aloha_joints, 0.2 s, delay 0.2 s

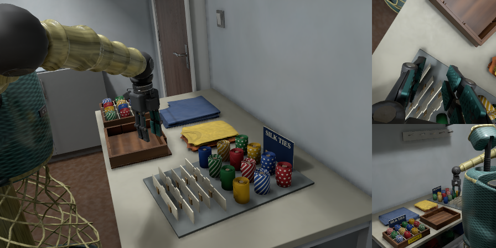R joints 121 40 59 125 105 69 -54, 582 -104 172, 0 0 -100, 77 64 0, 40. Torso joints 637. Base. Camera 720 -1089 630, -1 91 -41, 100 -3 -9
[2.114, 0.704, 1.031, 2.184, 1.825, 1.208, -0.940, 0.35, 0.637, 0.000, 0.000, 0.000]

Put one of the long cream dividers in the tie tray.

[2.111, 0.850, 0.925, 2.099, 1.771, 1.215, -0.938, 0.35, 0.637, 0.000, 0.000, 0.000]
